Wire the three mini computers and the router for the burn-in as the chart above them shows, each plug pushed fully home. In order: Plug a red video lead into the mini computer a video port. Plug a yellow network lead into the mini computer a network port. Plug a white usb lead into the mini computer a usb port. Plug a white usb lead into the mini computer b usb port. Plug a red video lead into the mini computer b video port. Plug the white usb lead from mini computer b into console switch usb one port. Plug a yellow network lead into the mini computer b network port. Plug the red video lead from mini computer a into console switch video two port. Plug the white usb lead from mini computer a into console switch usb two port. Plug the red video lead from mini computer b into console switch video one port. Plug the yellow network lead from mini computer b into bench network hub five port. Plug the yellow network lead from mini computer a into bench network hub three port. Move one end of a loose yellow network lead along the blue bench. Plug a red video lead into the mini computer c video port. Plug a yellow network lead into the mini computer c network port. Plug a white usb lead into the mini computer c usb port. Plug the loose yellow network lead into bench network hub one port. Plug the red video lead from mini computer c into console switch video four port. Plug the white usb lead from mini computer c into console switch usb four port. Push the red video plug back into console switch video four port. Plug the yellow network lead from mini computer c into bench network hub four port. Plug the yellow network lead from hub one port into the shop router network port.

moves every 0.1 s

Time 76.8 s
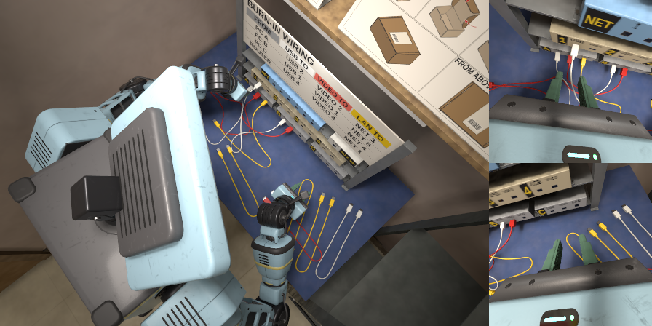C574 R549756305558564550565500424033e517750205 L498750396539586533564500423029e405731383

Le492474520
Le493473518
Le494473516
Le495473515
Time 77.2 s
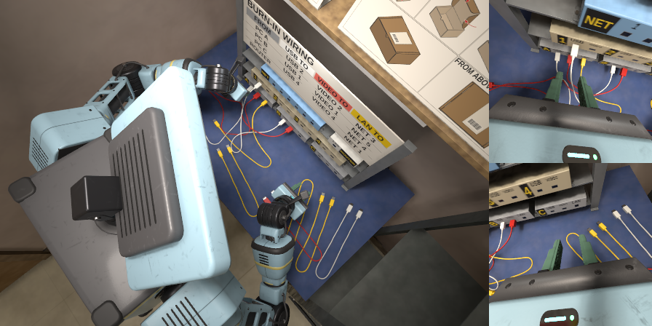C574 R549756305558564550565500424033e517750205 L498750396539586533564500423029e402720391

L500500500e497473514
Le498473512
Le499473511
Le499472509
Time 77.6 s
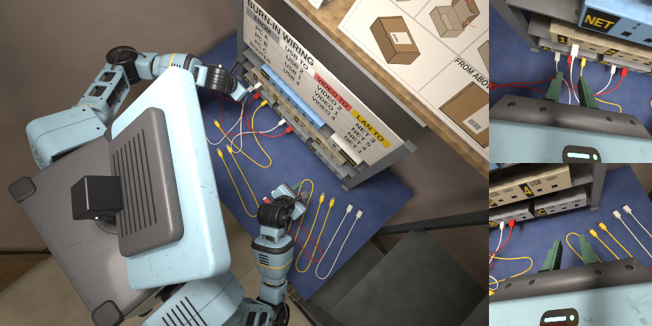C574 R549756305558564550565500424033e517750205 L498750396539586533564500423029e401708396

Le500473508
Le501473507
L500501499499500500500e502474506
Le501481504
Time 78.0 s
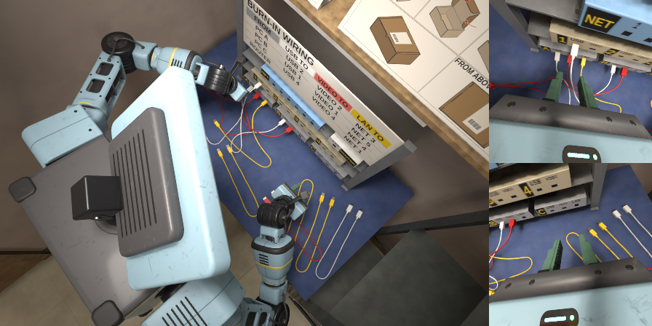C574 R549756304558564550565500424033e517750205 L498750396539586533564500423029e402697399

hold
hold
hold
L497502493500493500496
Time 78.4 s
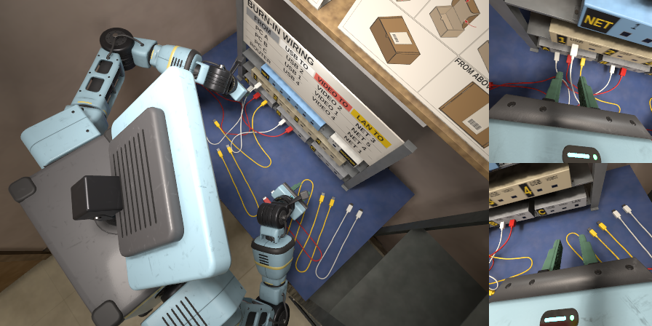C574 R549756304558564550565500424033e517750205 L498750396539586532564500423029e402695399

L495504485500485500500
L492506475500477500500
L490508468500470500500e530512491
L488512463500467500500e535515487
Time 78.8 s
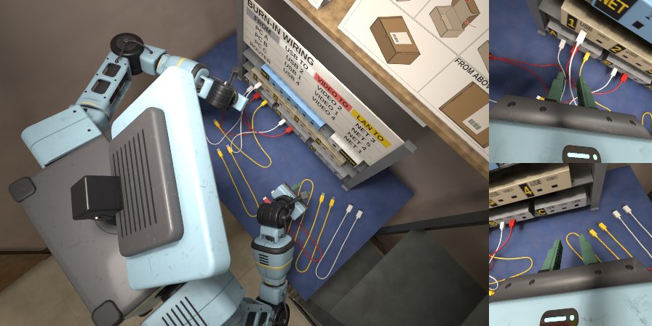C574 R549756304558564550565500424033e517750205 L494752386527586543585500448025e410699397

L487514461500466500500e536519484
L486516460499466500500e536522480
L486519459499466500500e536515480
L486523458499466500500e537507479
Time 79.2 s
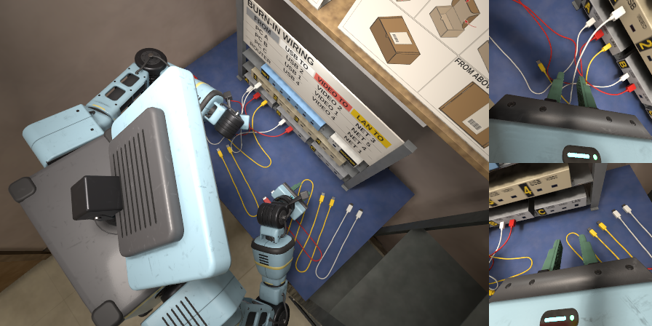C574 R549756305558564550565500424033e517750205 L488759369503587550600499495025e426707389

L486528459500467500500e536503478
L487536461500469500500e531508477
L489542466499473500500e521520476
L492540477499484500500e509524482
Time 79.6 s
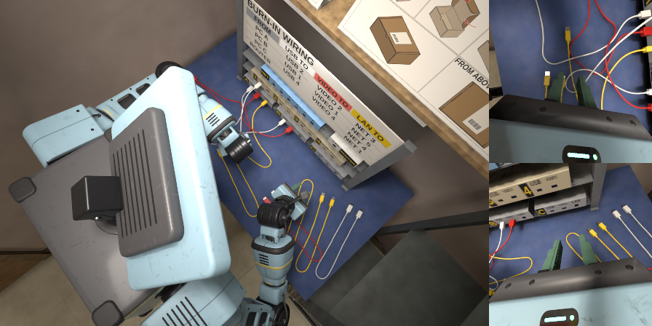C574 R549756304558564550565500424033e517750205 L483774353481586546592500539025e439711380

L496531489e502517489
L499518497
hold
hold
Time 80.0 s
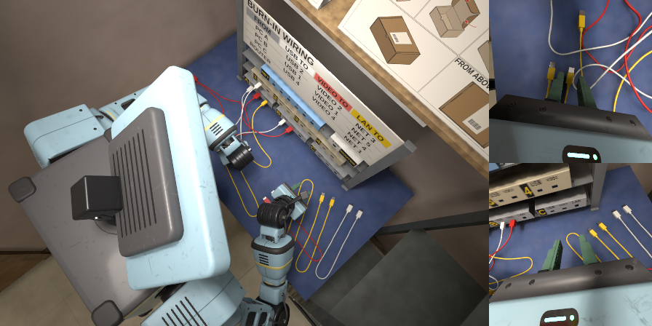C574 R549756305558564550565500424033e517750205 L482783350478587545590500543025e439716376

L500500500
L500502500500499500492
L500509501
L501516502
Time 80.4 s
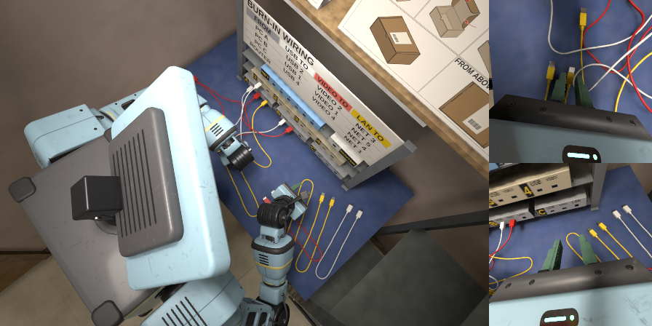C574 R549756304558564550565500424033e517750205 L482785350478587545590500544017e439717376

L500513503
L499506503
hold
hold
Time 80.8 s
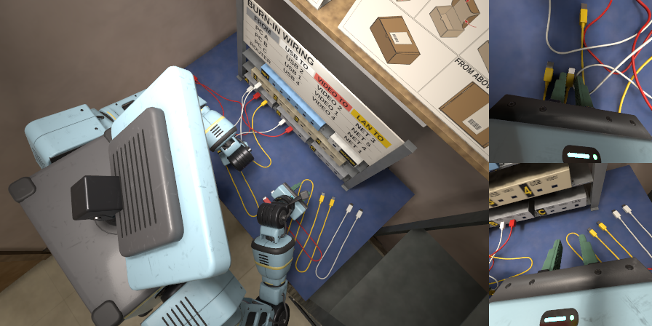C574 R549756304558564550565500424033e517750205 L482788351478587545590500544017e438718376

hold
L500501500
L500504500
L500506500
L500506500
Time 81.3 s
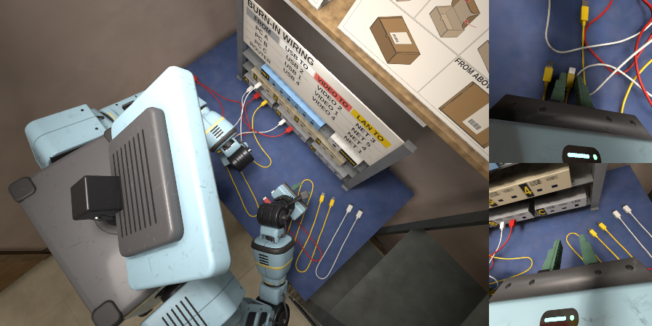C574 R549756304558564550565500424033e517750205 L482790351478587545590500544017e438719375

L500504500
hold
hold
hold
L500500500499500500497
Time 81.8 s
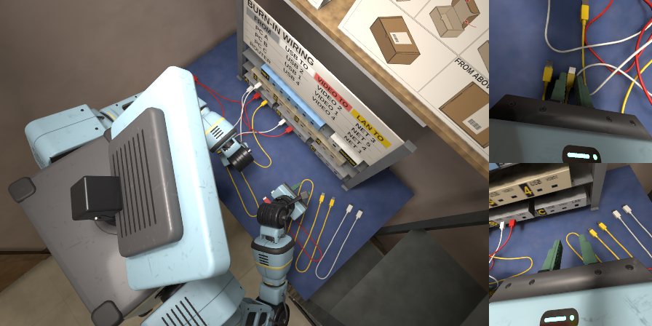C574 R549756304558564550565500424033e517750205 L482790351478586545590500544017e438719375

hold
L499501500500500500497
hold
hold
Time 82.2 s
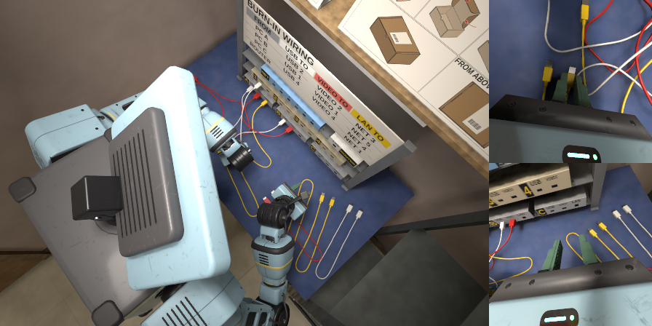C574 R549756304558564550565500424033e517750205 L482790351479587545590499544013e438719375

hold
L501487500500501500493
L505472500500503500493e504484506
L515457500500511500494e510473507
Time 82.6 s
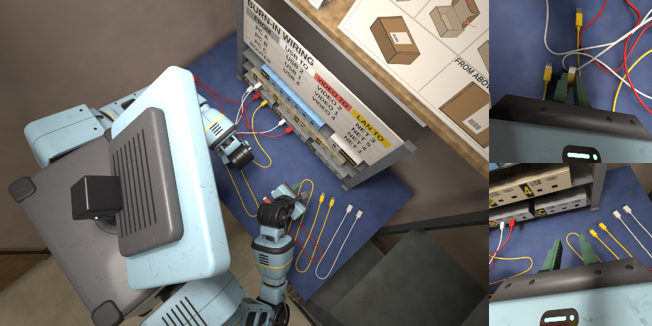C574 R549756305558564550565500424033e517750205 L484782351481587546591499540012e439716376

L525451499500520501500e514468505
L536455498500527501500e517467502
L545462499500532500500e517468498
L549472499500533500500e515472496
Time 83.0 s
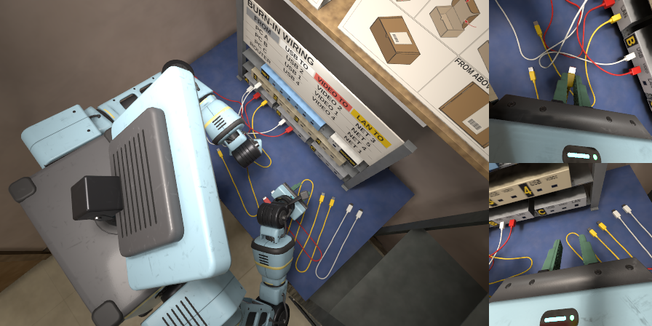C574 R549756304558564550565500424033e517750205 L500764351500587550600500500012e445703377

L551480499500534500500e513476495
L552490499500534500500e511484494
L554497499500534499500e510489493
L555507500500534499500
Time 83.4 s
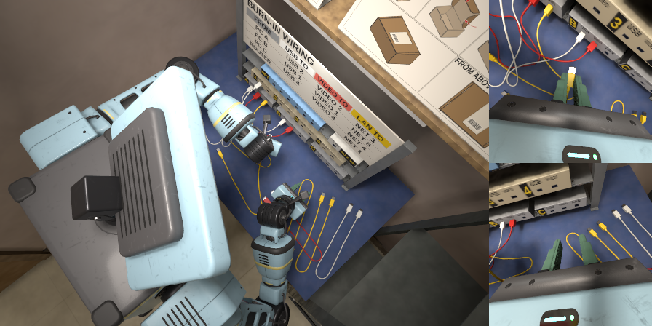C574 R549756304558564550565500424033e517750205 L523760350524587544588500452012e451695374

L555517502500533499500
L551529504500527499500
L543538507500520499500
L528538507500512500500
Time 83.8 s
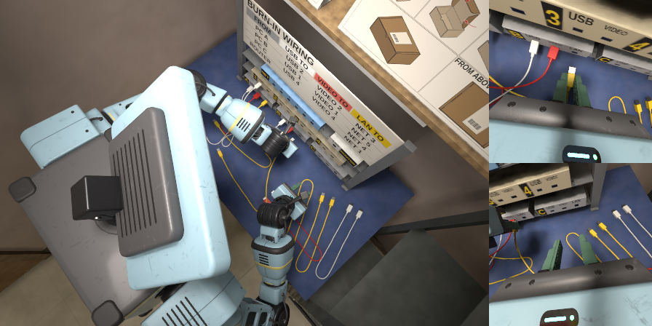C574 R549756304558564550565500424033e517750205 L543773352538587533565500424012e455700368

L515530506e506515485
L506518504
hold
hold
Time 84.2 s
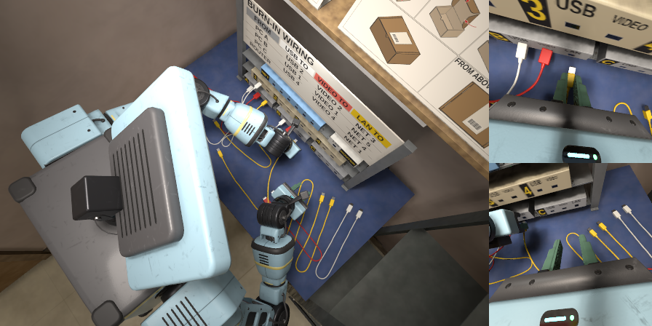C574 R549756305558564550565500424033e517750205 L545779354539587532564500423012e457704363

hold
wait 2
L500501500
hold
hold
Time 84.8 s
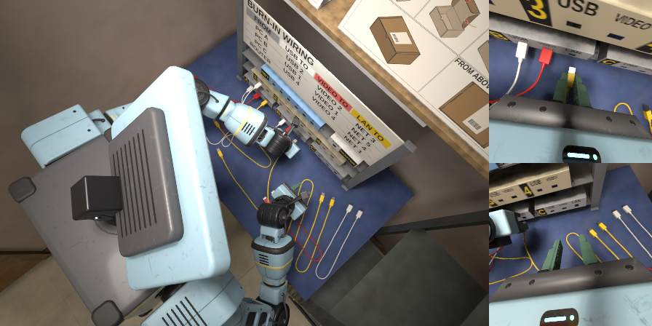C574 R549756304558564550565500424033e517750205 L545779354538587532564500423012e457704363

hold
L502503505
L504505510
L506504510
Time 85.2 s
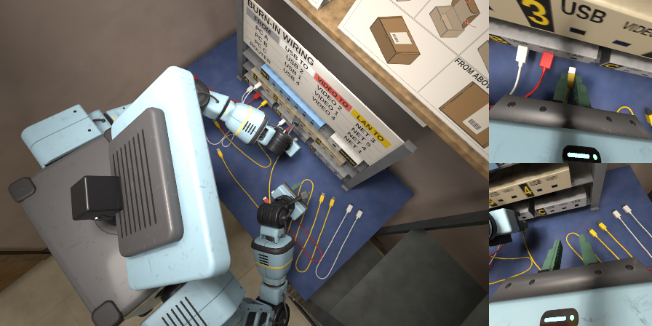C574 R549756304558564550565500424033e517750205 L546781356538587532564500423012e457705363

L506501508
L505500505
L504500503
L504500502
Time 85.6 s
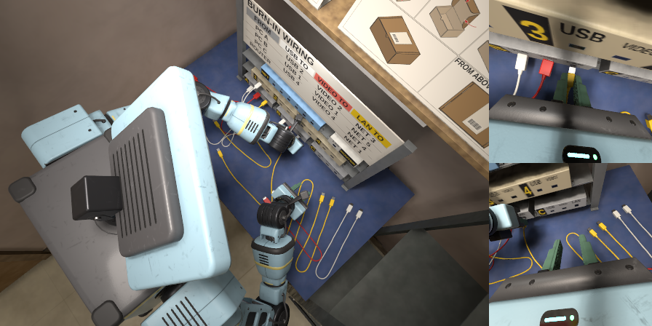C574 R549756304558564550565500424033e517750205 L549781358538587532564500423012e458706361

L504500503
L504500504
L505500505
L507501507
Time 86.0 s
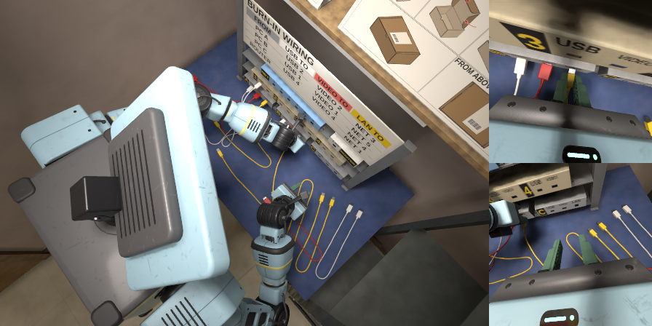C574 R548756304558564550565500424033e517750205 L550780359538587531564500423012e459706360

L508501508
L508501508501500499500
L510501510
hold
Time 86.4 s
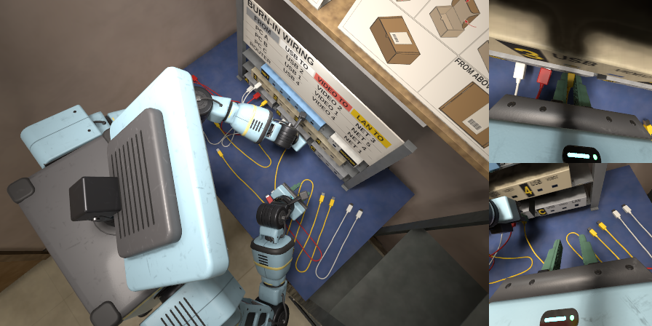C574 R548756304558564550565500424033e517750205 L552780360537587531564500423012e460706358

hold
hold
L502501503
L498501500501500498511
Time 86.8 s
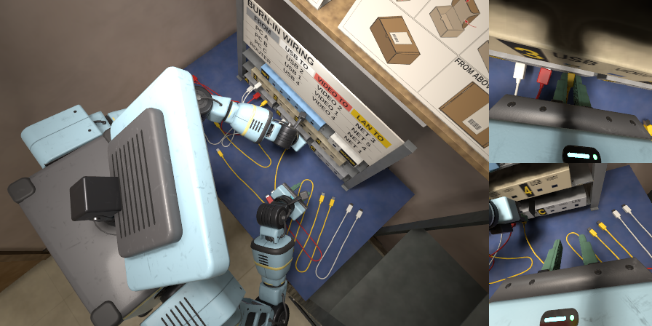C574 R549756304558564550565500424033e517750205 L552780360538587532564500423014e460706358

L497501499
hold
hold
L499498499500500500508
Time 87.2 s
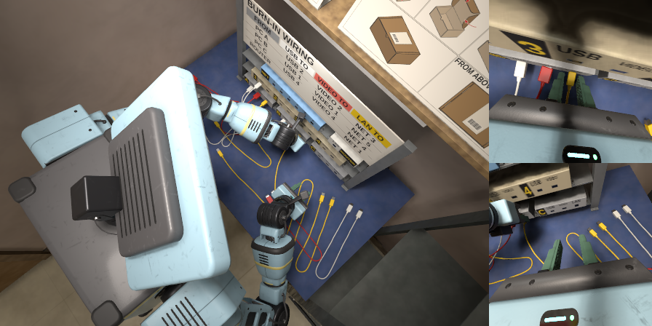C574 R549756304558564550565500424033e517750205 L551780360539586532564500423030e459706360

L496487499e498488510
L490473500500499500500
L478461506501492500500
L465458513501485499500
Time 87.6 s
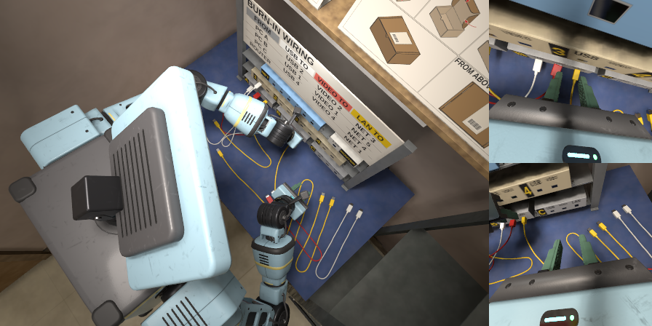C574 R549756304558564550565500424033e517750205 L544768361537586536570500428031e456700367

L456462522501480499500e476476535
L451471529501477499500e474480532
L448480535501475499500e472486529
L447486537501475499500e470491527
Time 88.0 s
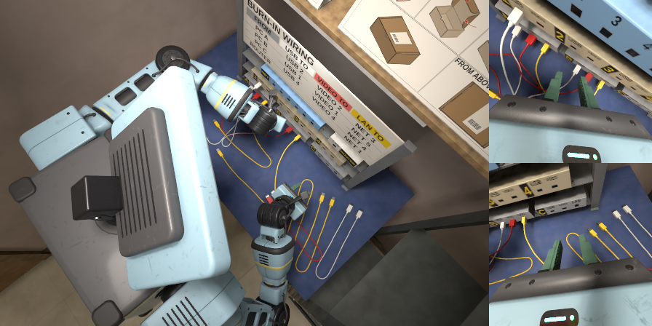C574 R549756304558564550565500424033e517750205 L523757374525585547589499455031e445691381

L446491539501474500500e469494524
L446496539502474500500e468497521
L446499540502475500500e467499519
L445503540502475501500e467501518
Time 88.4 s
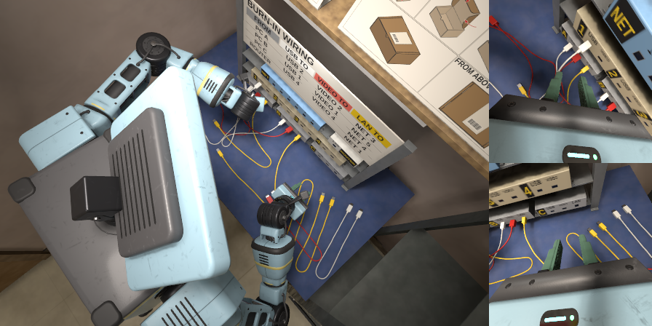C574 R549756304558564550565500424033e517750205 L500755391506583555600499490031e430689391

L446505540502475501500e467503516
L448507540502476501500e467504514
L449509539502476501500e468504511
L449512539502476501500e469505509
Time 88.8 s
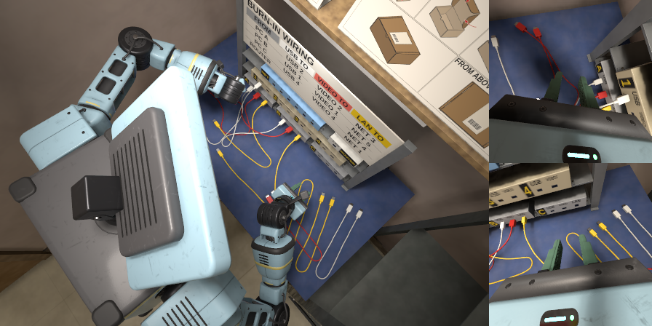C574 R549756304558564550565500424033e517750205 L478758407485582556597500526031e416691397

L450514538502476501500e470505507
L450518537502477501500e472507505
L451521537502477501500e475508504
L453524536501478501500e479510502
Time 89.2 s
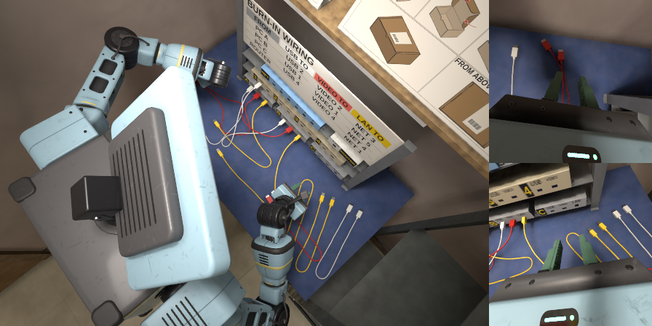C574 R549756304558564550565500424033e517750205 L459765422468580551584499554031e404694399

L456530533501480501500e485513500
L462532530501483501500e491514498
L473533521501489501500e497515497
L486528512e500513497
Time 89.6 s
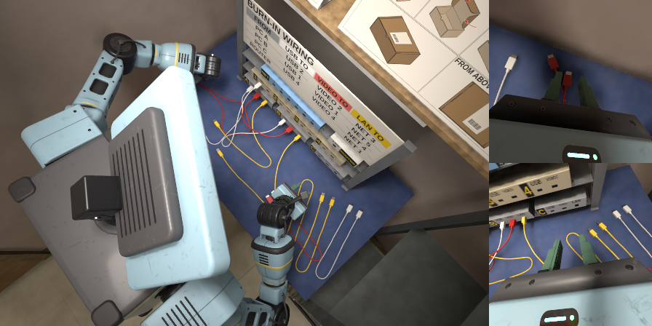C574 R549756305558564550565500424033e517750205 L442780434455579542568500574031e400700399

L496516504
hold
L501500500
hold
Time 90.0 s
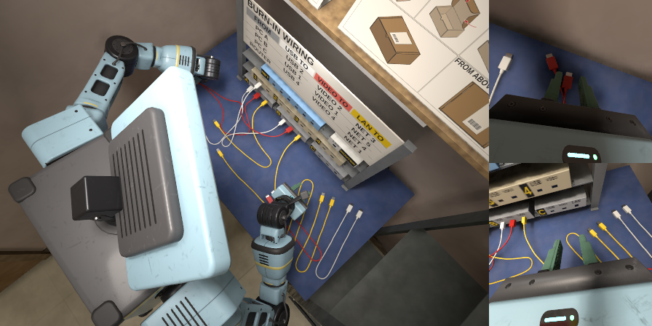C574 R549756304558564550565500424033e517750205 L442783435455579542568500573031e400702398

L500502500500500500492
L500508499500501500500
L499515499
L498513500500501500500
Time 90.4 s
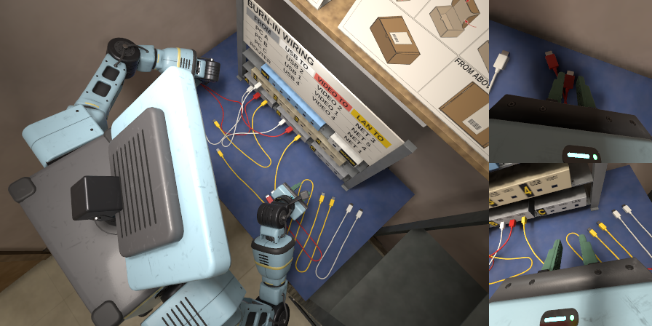C574 R549756304558564550565500424033e517750205 L442787435455579542569500573023e401703398

L498506501
hold
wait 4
L500499500
hold
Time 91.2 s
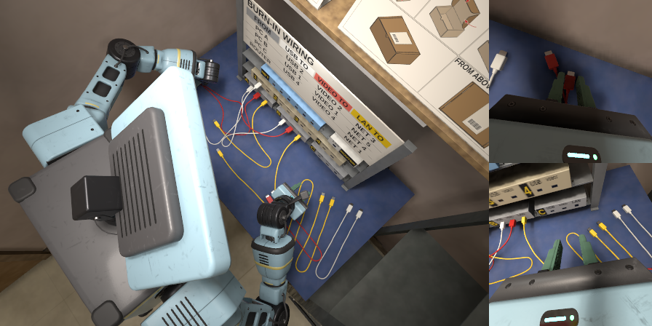C574 R549756304558564550565500424033e517750205 L441787435456579543569500572023e401704397

hold
hold
L501501500
L501504500
L500506500
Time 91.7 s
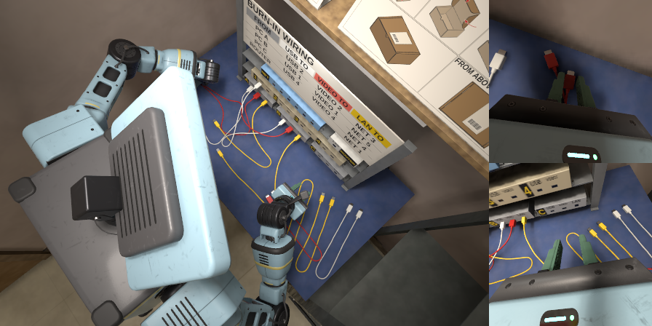C574 R549756304558564550565500424033e517750205 L441788435456579543569500572023e401704397

L499506500
L500504500
hold
hold
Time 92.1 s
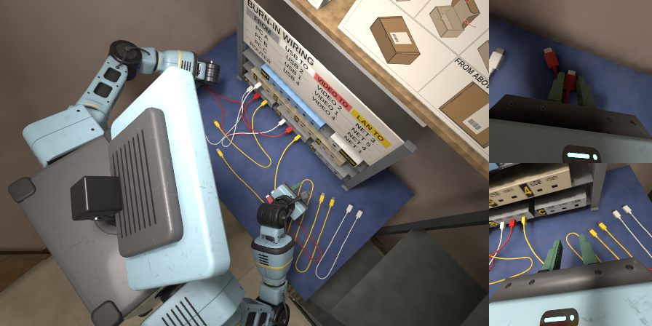C574 R549756304558564550565500424033e517750205 L441790435456579543569500572023e402705397

hold
L500501500499500500497
hold
L500500500500500500497
hold
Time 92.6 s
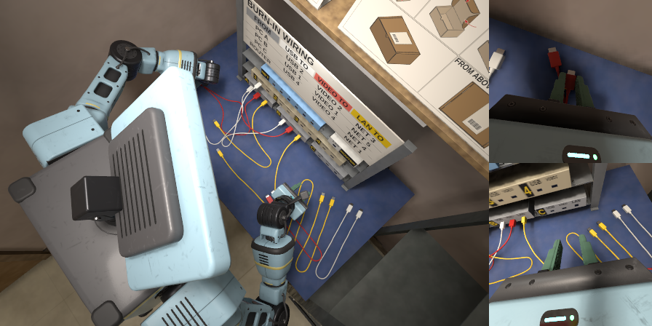C574 R549756304558564550565500424033e517750205 L441790435455579542569501572019e402705397

L500501500500500499497
hold
hold
hold
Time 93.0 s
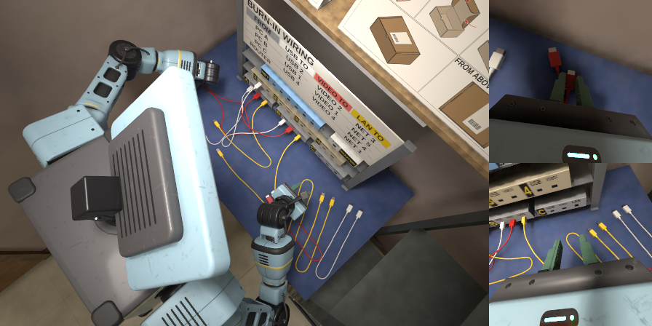C574 R549756304558564550565500424033e517750205 L441790435456579542569500572019e401705397

L506489496500503500490
L512476491500507500490
L524467482501515500491e497481506
L534466473500523500500e502480505
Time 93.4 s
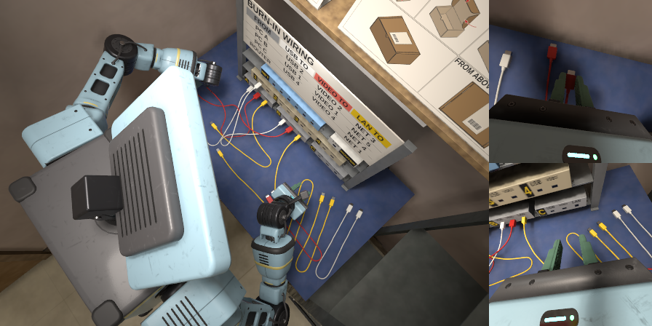C574 R549756305558564550565500424033e517750205 L449779429464579549580500560018e400701398

L542469467500527500500e508484502
L545471466500527500500e512487500
L545477464500527501500e517490499
L546479464500527500500e520490499
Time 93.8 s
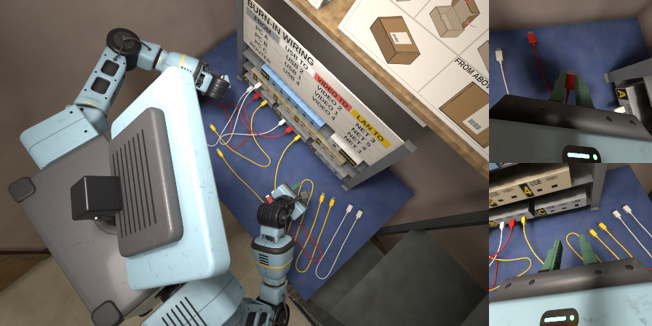C574 R549756305558564550565500424033e517750205 L468768414486579560597500523018e405695399

L548479463500527500500e523490497
L549480462500527500500e525491495
L549482462500527500500e526492494
L549486462500526500500e526493493
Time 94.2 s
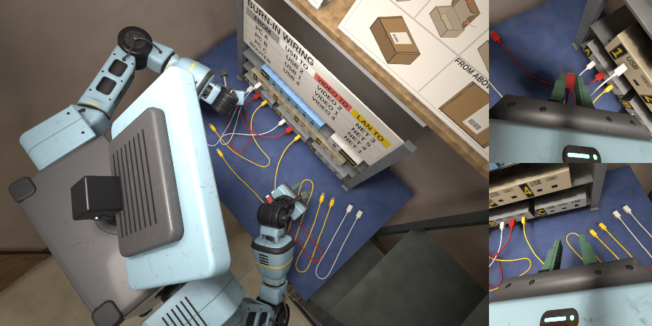C574 R549756304558564550565500424033e517750205 L488760398510579561599500483018e415691397

L550486461500527500500e527493491
L551486461500527500500e527492490
L551490462500527500500e527494488
L552493463500527500500e527496487
